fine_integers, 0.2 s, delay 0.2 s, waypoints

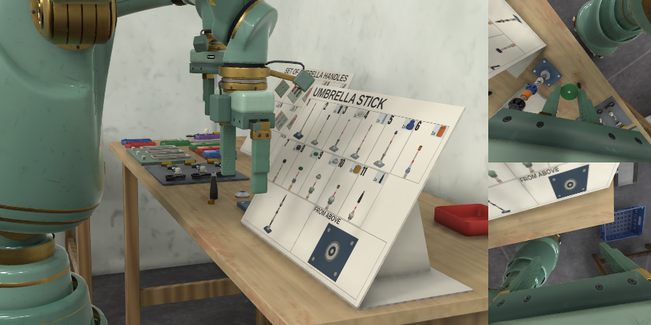R 291 -407 161, 0 0 -100, 0 -100 0, 110. L 391 -7 206, 0 -1 -100, -57 82 -1, 32. Base. Camera -26 -1220 353, 36 91 -19, 93 -36 1
29081,-40666,16130,-31405,15,15,11000,39095,-680,20593,9429,-29957,111,3238,0,0,0

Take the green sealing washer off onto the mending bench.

29072,-40704,16134,-31416,11,10,11000,37385,309,15650,9422,-29946,130,2250,-5,-27,-4
